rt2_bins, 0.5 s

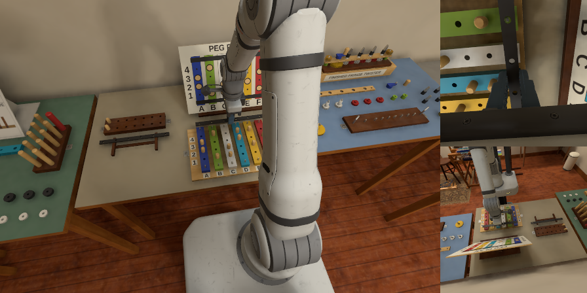R 517 12 57, 0 1 -100, 100 0 0, 15. Base. Camera -7 138 675, 55 -9 -83, -16 -99 0

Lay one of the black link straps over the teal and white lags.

0 127 127 120 128 128 128 238 128 128 128
